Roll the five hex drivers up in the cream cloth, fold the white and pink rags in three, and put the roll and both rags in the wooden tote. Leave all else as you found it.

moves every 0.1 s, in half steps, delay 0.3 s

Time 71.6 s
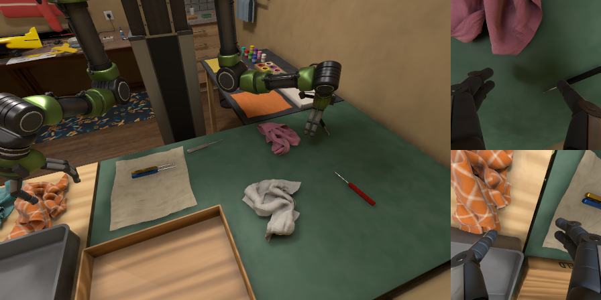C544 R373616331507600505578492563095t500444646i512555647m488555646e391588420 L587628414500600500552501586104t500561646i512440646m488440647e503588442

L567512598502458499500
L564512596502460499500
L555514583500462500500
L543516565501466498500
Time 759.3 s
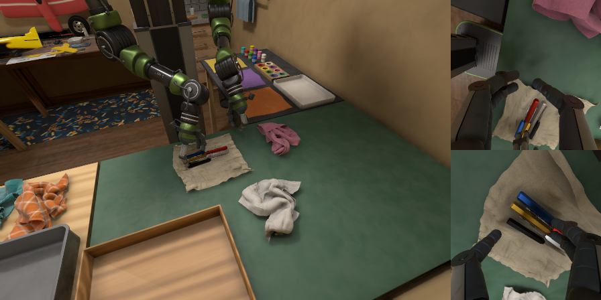C544 R465637382500600500541500591082t500450646i512549646m488548647e402554440 L508633420500600500554500416022t500520645i512481647m488481646e491549516

R501502509501452498500
R502502507499452497500
R502502507499452497500
R504500508498452499500
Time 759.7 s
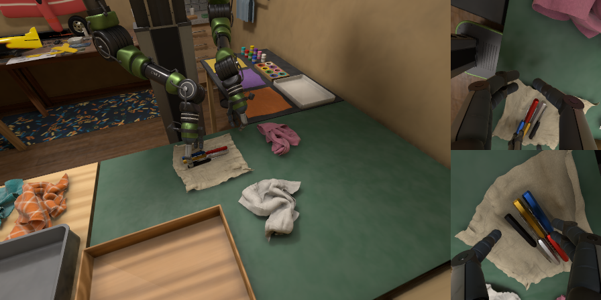C544 R465638383499600500514500599082t500450646i512549646m488548647e398554442 L508633420500600500554500416022t500520645i512481647m488481646e491549516

R504500508500454500500
R504500508500460500500
R502502505500470500500
R501500504500480500500
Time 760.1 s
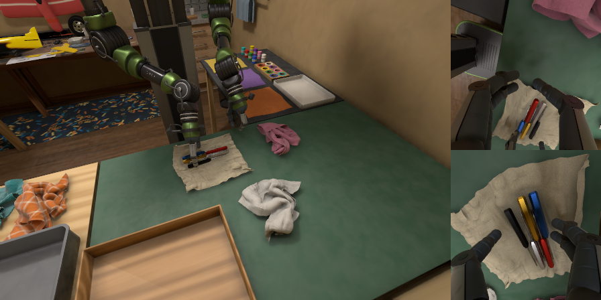C544 R466638384500600500487500599082t500450646i512549646m488548647e394554444 L508633420500600500554500416022t500520645i512481647m488481646e491549516

R499500502
hold
hold
hold
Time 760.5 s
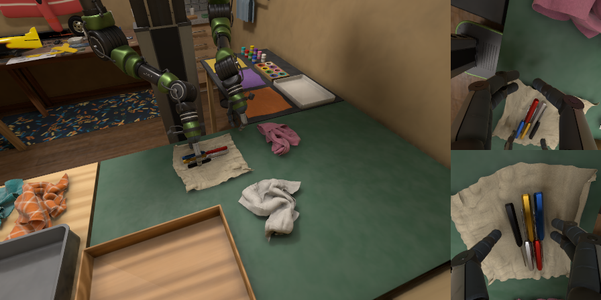C544 R467638385499600500468500595082t500450646i512549646m488548647e392555445 L508633420500600500554500416022t500520645i512481647m488481646e491549516

R495506502
R490512503
R486520504500498500500
R486524504
R489522502
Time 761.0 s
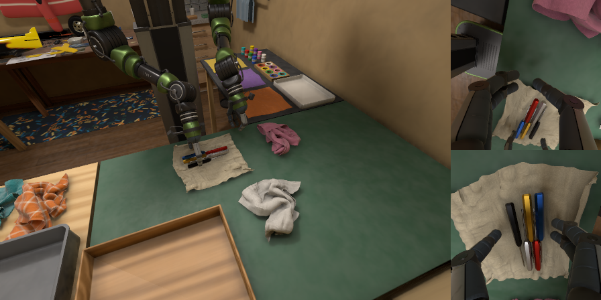C544 R467639385500600500466500594082t500450646i512549646m488548647e392555445 L508633420500600500554500416022t500520645i512481647m488481646e491549516

R493518502
R497512501
R499508502
hold
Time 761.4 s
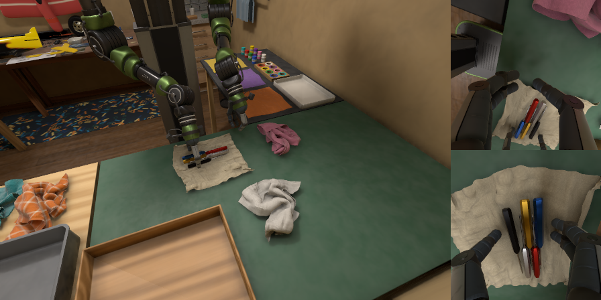C544 R464642385499600500465500594082t500450646i512549646m488548647e392555446 L508633420500600500554500416022t500520645i512481647m488481646e491549516

R499502502
hold
hold
hold
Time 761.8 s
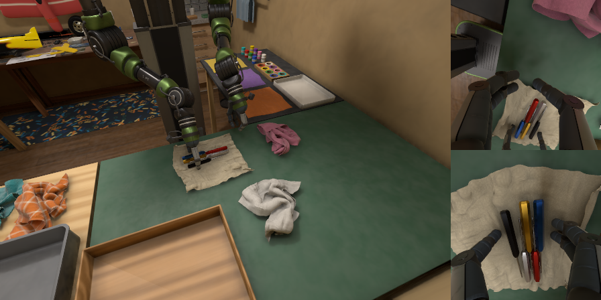C544 R464644385500600500465500594082t500450646i512549646m488548647e392555445 L508633420500600500554500416022t500520645i512481647m488481646e491549516

Rt500508500i500491500m500492500
Rt500511500i500488500m500488500
Rt500511500i500488500m500488500
Rt500512500i500488500m500488500
Rt500501500i500499500m500499500
Rt500505499i500496500m500496500
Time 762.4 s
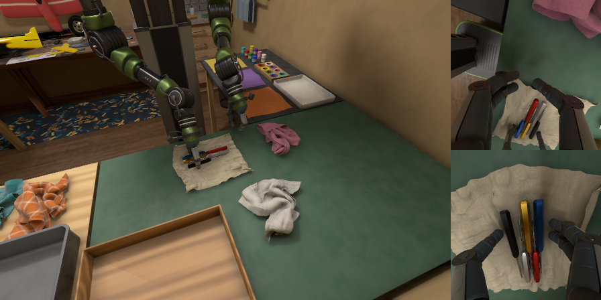C544 R464644385500600500465500594070t500456646i512543646m488543647e392555445 L508633420500600500554500416022t500520645i512481647m488481646e491549516

Rt500505499i500496500m500495500
Rm500495499
hold
Rt500505499m500496499
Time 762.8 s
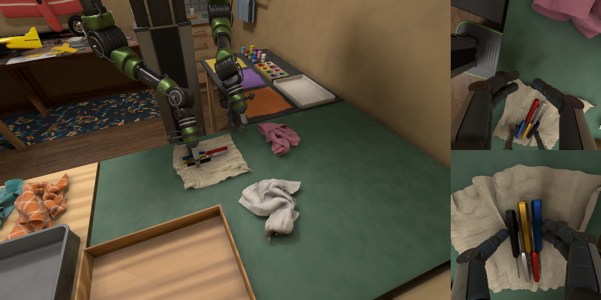C544 R464644385500600500465500594056t500462646i512535647m488536647e392555445 L508633420500600500554500416022t500520645i512481647m488481646e491549516

Ri500497499
hold
Rm500496500
Ri500497500
hold
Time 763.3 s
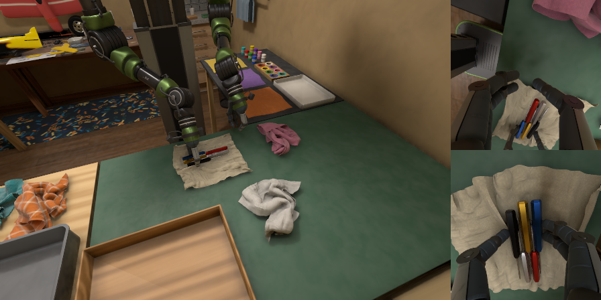C544 R464644385500600500465500594052t500465645i512534646m488534646e392555445 L508633420500600500554500416022t500520645i512481647m488481646e491549516

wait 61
Rt500504500
Rt500500501i500501500m500501500
Rt500491501i500509500m500508500
Rt500486500i500515500m500514500
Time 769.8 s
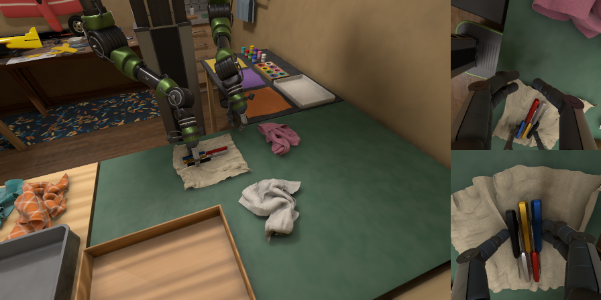C544 R464644385500600500465500594052t500465645i512534647m488534647e392555445 L508633420500600500554500416022t500520645i512481647m488481646e491549516

Rt500486500m500513500
Rt500492500
Rt500497500
hold
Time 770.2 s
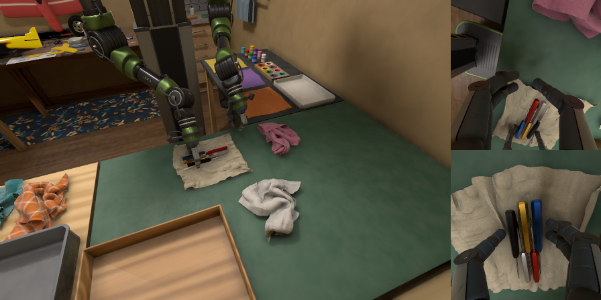C544 R464644385500600500465500594071t500455646i512543647m488543647e392555445 L508633420500600500554500416022t500520645i512481647m488481646e491549516

Ri500501500
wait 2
R500492500
R500486500
R498476499501502498500
R498470499
R500470500501504498500
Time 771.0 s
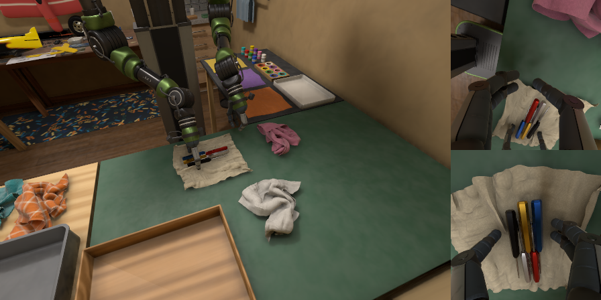C544 R464644385500600500465500594082t500450646i512549647m488549647e392555445 L508633420500600500554500416022t500520645i512481647m488481646e491549516

R499474502
R499484502
hold
hold
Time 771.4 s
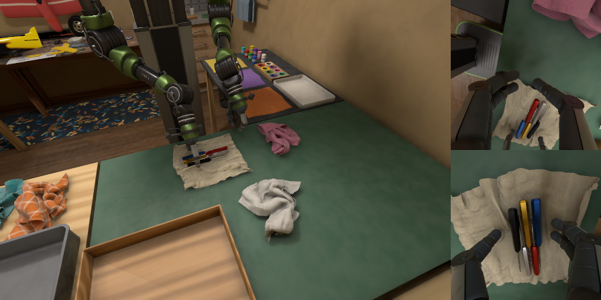C544 R464640385500600500466500594082t500450646i512549647m488549647e391555446 L508633420500600500554500416022t500520645i512481647m488481646e491549516

hold
R492498504t500503500i500496500m500496500 L496502501
R486498510t500511500i500488500m500488500 L493504502500502500500
R473496516 L487506502
R467496522t500511500i500488500m500488500 L483508500502502501500
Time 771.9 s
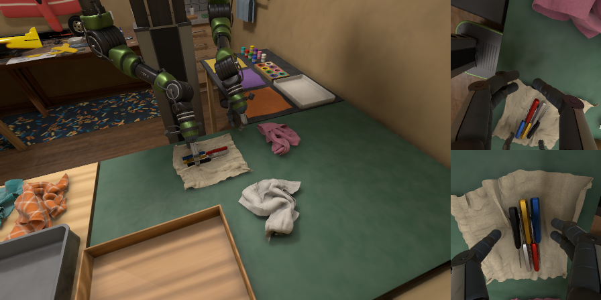C544 R464638385500600500467500594082t500450646i512549647m488549647e390555447 L508633420500600500554500416022t500520645i512481647m488481646e491549516

R462496525t500512500i500488500m500488500 L481510500502502501500
R458496528t500512500i500488500m500488500 L479510499502502501500
R458498528t500513500i500488500m500487500 L479510499502502501500
R457500532i500492500m500492500 L479510499502502501500
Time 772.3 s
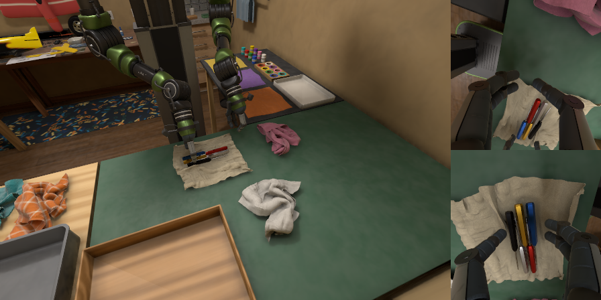C544 R461638387500600500467500594060t500460646i512537647m488537647e387555449 L506634420500600500553500416022t500520645i512481647m488481646e492549515

R456504535502500501500t500508498i500494499m500494499 L478512501502502501500
R455506537504500501500t500504500i500497500m500496500 L478512501502502501500
R456508540t500508498i500494499m500494499 L478512501502502501500
R456508540504500501500t500515494i500488496m500488496 L481510500502502501500
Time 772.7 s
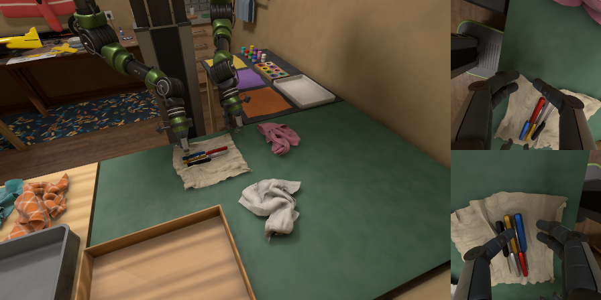C544 R454637391501600500467500594032t500475646i512524647m488524647e380554453 L503636419500600502552501415022t500520645i512481647m488481646e494549514

R462506535t500503499i500498499m500497499 L484508498
R469506527504500501500t500496502i500502501m500502501 L487506500
R481504517 L491504501
L496502501
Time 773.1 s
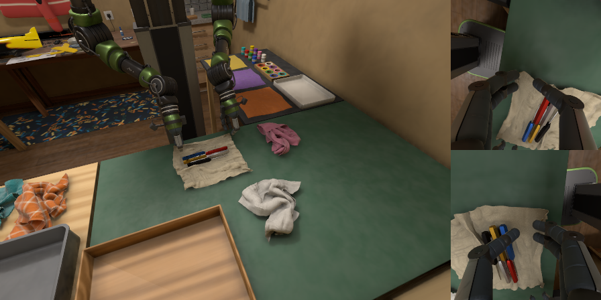C544 R447638397500600502467498594015t500484644i512517645m488517646e374553457 L500638419499600503551503414022t500520645i512481647m488481646e496550513

hold
Rm500501500
hold
hold
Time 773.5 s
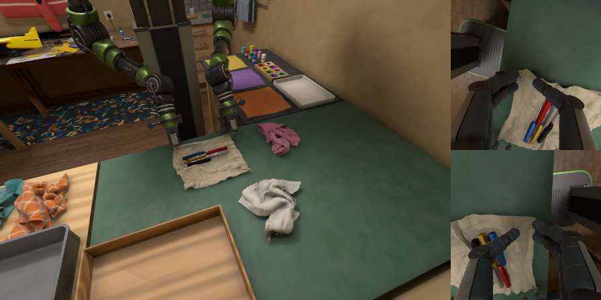C544 R443639401499600503467497594020t500481645i512519646m488518646e370552459 L498639419499600503551503414022t500520645i512481647m488481646e497550512

R497506503498500499500 L497506503
R494514504 L494514504
R492524506496500499500 L492524506498500499500
R492526504 L492526504
R495522502 L494524504
R497518501 L497518501498500499500
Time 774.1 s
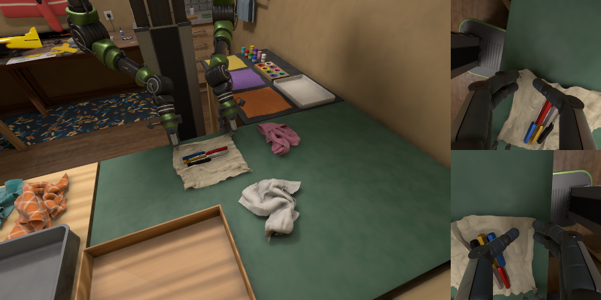C544 R443640401500600503467497594021t500480645i512519646m488519646e370552459 L498640419499600503551503414022t500520645i512481647m488481646e497550512

R499512502 L499512502
R499508502 L499508502
hold
R499504502t500499500
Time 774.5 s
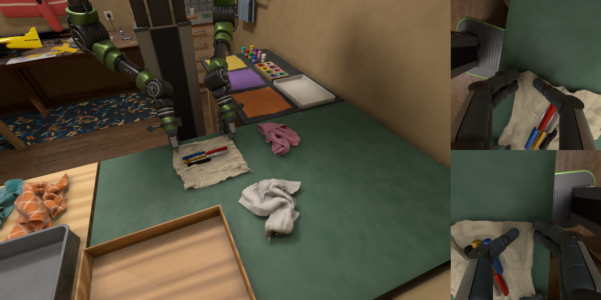C544 R442644402500600502467498594021t500480645i512519646m488519646e370552459 L497644420500600502551502414022t500520645i512481647m488481646e497550511

hold
hold
Rt500504500i500496500m500495500 Lt500496500i500505500m500504500
hold
Ri500495500 Lt500496500i500505500m500504500
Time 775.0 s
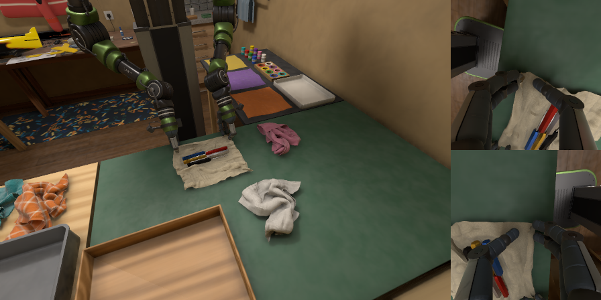C544 R442645401500600501467499594021t500480645i512519646m488519646e370552459 L497645420500600501551501414022t500520645i512481647m488481646e497550511

Rt500504500i500495500m500495500 Lt500496500i500505500m500504500
Ri500495500m500495500 Lt500496500i500505500m500504500
Rt500504500i500495500m500495500 Lt500496500i500505500m500504500
Rt500504501i500495500m500495500 Lt500496500i500505500m500505500
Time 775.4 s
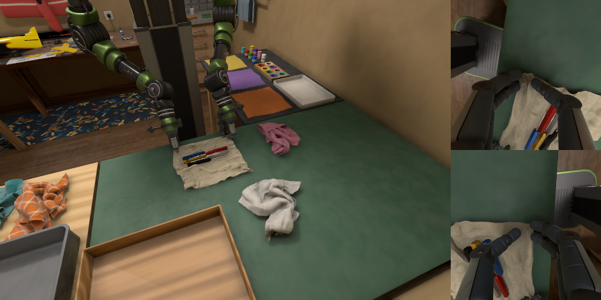C544 R442645401500600501467499594014t500483645i512515646m488514646e371552459 L497645420500600501551501414014t500517645i512486647m488484646e497550511

Ri500495500m500495500 Lt500496500i500505500m500505500
Rt500504500i500495500m500495500 Lt500496500i500505500m500505500
Rt500505500i500495500m500495500 Lt500496500i500506500m500505500
Rt500505500i500495500m500495500 Lt500496500i500506499m500505500
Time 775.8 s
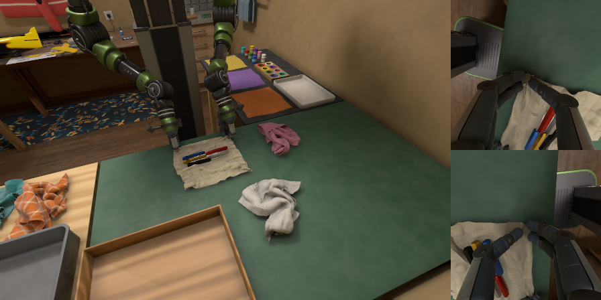C544 R442645401500600501467499594005t500487645i512509647m488509647e371552459 L497645420500600501551501414005t500512645i512491647m488489647e497550511

Rt500505500i500495500m500495500 Lt500495500i500506499m500505500
Rt500502499i500498499m500498499 Lt500495500m500506500
Rt500506498i500495498m500495498 Lt500498499i500503499m500502499
Rt500510496i500493497m500492497 Lt500494497i500507497m500505497
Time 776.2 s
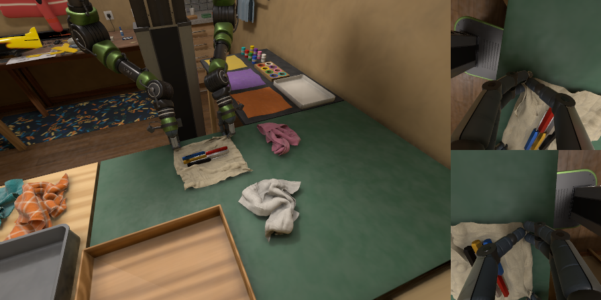C544 R443645401500600501467499594000t500491646i512504647m488504647e371552459 L497645420500600501551501414000t500509645i512496647m488494647e497550511

Ri500493497 Lt500491496i500510496m500508496
Rm500493497
Rt500509496
hold
hold
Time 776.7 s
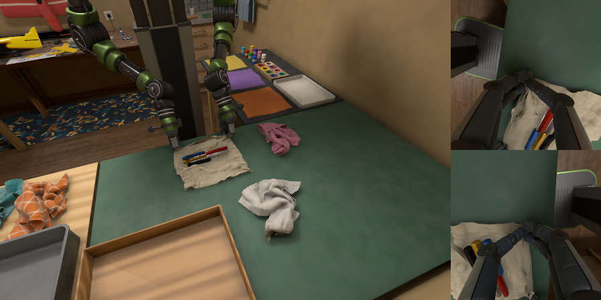C544 R442645401500600501467499594000t500491646i512503647m488502647e371552459 L497645420500600501551501414000t500508645i512497648m488496647e497550511

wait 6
Rt500515493i500488494m500488494 Lt500485493i500514493m500512494
Rt500523487i500482490m500482490 Lt500477487i500520489m500519490
Rt500527484i500479488m500479488 Lt500473484i500523487m500522488
Rm500479488 Lt500474484i500523487
hold
hold
R498498499 L502498501
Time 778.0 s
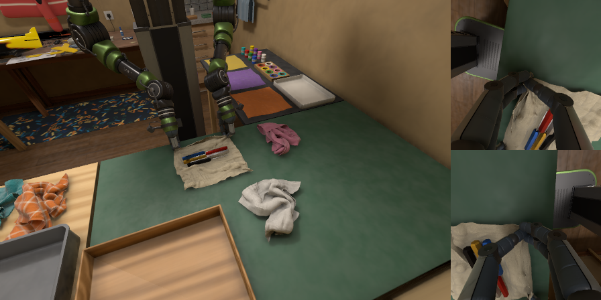C544 R442645402500600502467499594000t500494644i512498645m488502647e371552459 L497645420500600502551502414000t500506645i512498647m488496647e497550511

R498494499 L503492499
R499486497497500501500 L503484497498500499500
R499476496 L502476494
R501470490496500499500 L503470491496500499500
R504464482494500498500 L505466485494500498500
R507460473492500497500 L509462475492500497500
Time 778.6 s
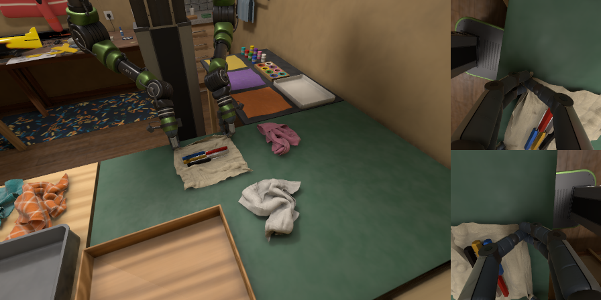C544 R442644401500600501467499594000t500494644i512498644m488502647e370552459 L497644420500600502551501414000t500506645i512498647m488497647e497550511

R510456465492500497500 L511458468492500497500
R511458462492500497500 L511458463492500497500
R512462460491500497500 L511462462491500497500
R513468458491500497500 L514470460491500497500
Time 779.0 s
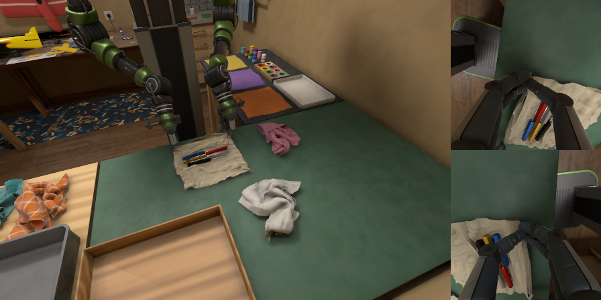C544 R443639399501600499467502594000t500494644i512498644m488502647e369552460 L498639417501600499551499414000t500506645i512498647m488497647e497550512

R512474460491500497500 L514476460491500497500
R512480466492500497500 L512482466492500497500
R509484474 L509486474494500498500
R506490483496500499500 L506490483496500499500
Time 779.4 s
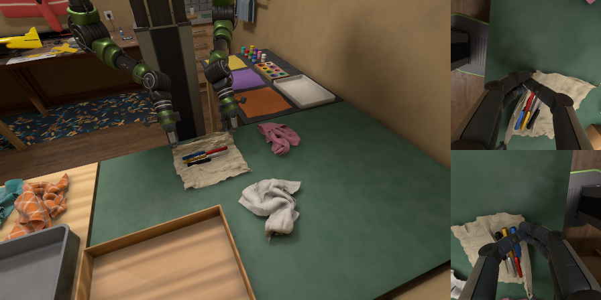C544 R445632392503600494467507594000t500494644i512498644m488502647e371552460 L500632411502600494551494414000t500506645i512498647m488497647e496550511

hold
hold
hold
hold
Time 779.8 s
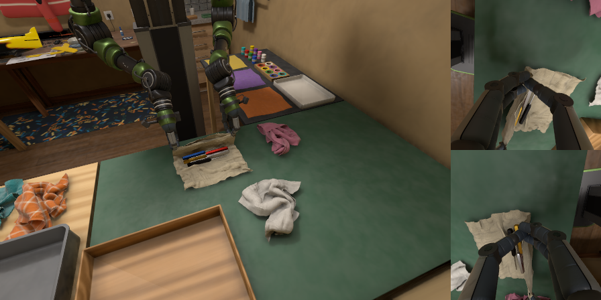C544 R447629387504600491467510594000t500494644i512498644m488502647e373552459 L502630406503599491551490415000t500506645i512498647m488497647e495551508

hold
R499496502498500499500 L499498502
R500492500 L500494500498500499500
R501486498496500499500 L501488498496500499500
R501480496494500498500 L501484496494500498500
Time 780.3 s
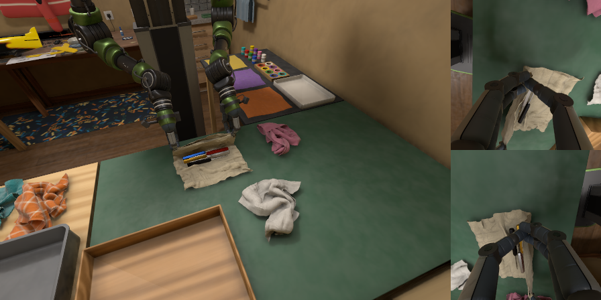C544 R447629386504599490467511594000t500494644i512498644m488502647e373552459 L502630405504599490551490415000t500506645i512498647m488497647e495551508

R502478494 L502482494494500498500
R503480491494500498500 L503482491494500498500
R505482485494500498500 L505484487494500498500
R506484483494500498500 L506486483494500498500
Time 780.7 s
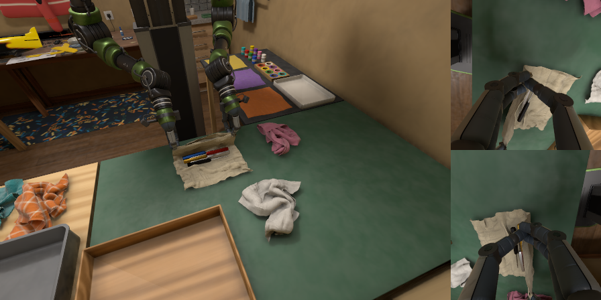C544 R447627386505599489468512594000t500494644i512498644m488502647e373552460 L502628405504599489551488415000t500506645i512498647m488497647e495551509

R506486483494500498500 L506490483494500498500
R505490487 L505492485
hold
L501496496498500499500
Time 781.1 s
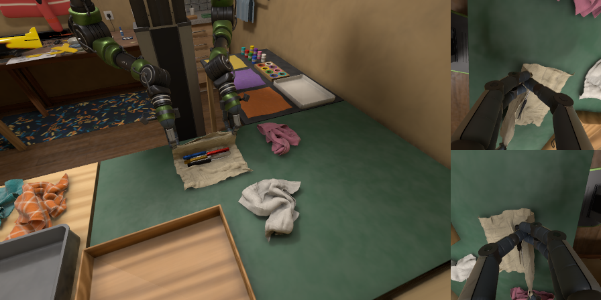C544 R448624384506599486468516593000t500495644i512498644m488502647e373552460 L503626403505599486551485415000t500506645i512498647m488497647e495551509

R498498499
L499498502
hold
R499500502
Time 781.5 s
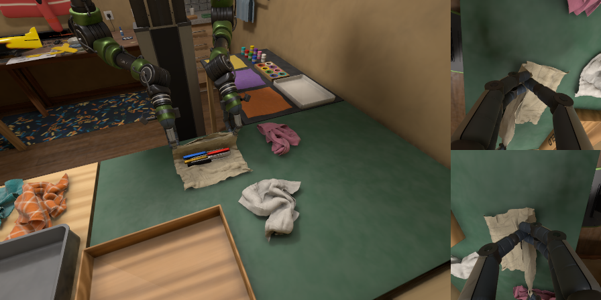C544 R449623382506599484468517593000t500495644i512498644m488502647e373552460 L503625400506599484551483415000t500506645i512498647m488497647e495551508

hold
R500500500 L500500500
R502500494 L502500494
R505500487 L504500489
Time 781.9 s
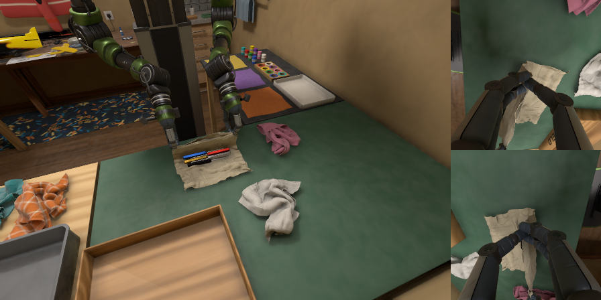C544 R448623382506599484468517593000t500495644i512498644m488502647e373552460 L503625401506598484551483415000t500506645i512498647m488497647e495551508

R508502477 L508502477
R511504470 L511504470
R513508464 L513508464
R514514460 L513512462
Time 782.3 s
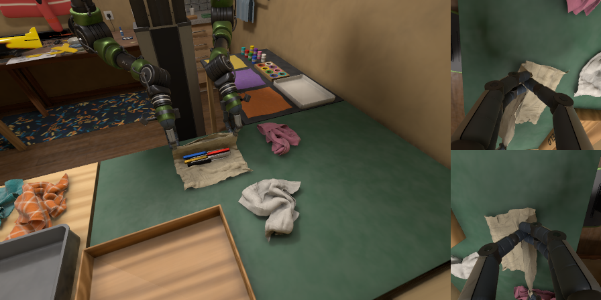C544 R449623381506599484468517593000t500495644i512498644m488502647e374553459 L504625400506598484551483415000t500506645i512498647m488497647e495551507

R512520460 L513516462502500501500
R512524460501500503500 L513522464
R511528463 L512526466504500501500
R511532468504500501500 L511530468504500501500
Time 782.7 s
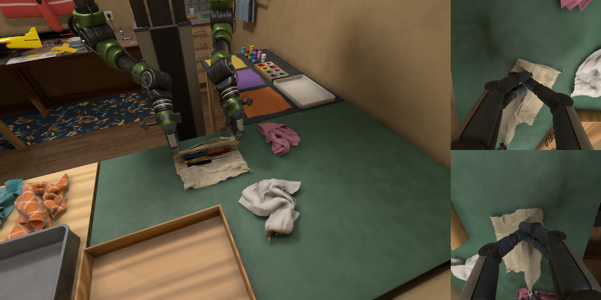C544 R451625375506599484468517593000t500495644i512498644m488502647e379553457 L506626394506598484551483415000t500506645i512498647m488497647e494553502

R510534472504502501500 L510532472504500501500
R509538475506500502500 L509534475504500501500
R507540481506500502500 L507538481506500502500
R505542487508500503500 L505538487508500503500
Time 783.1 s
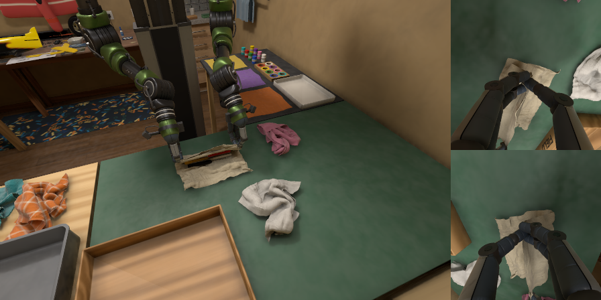C544 R453629369505599485468516593000t500495644i512498644m488502647e384554452 L508630388505599486551485415000t500506645i512498647m488497647e494554494

R503538492 L503534491508500503500
R501530496506500502500 L501528496506500502500
R500520500
L499508502
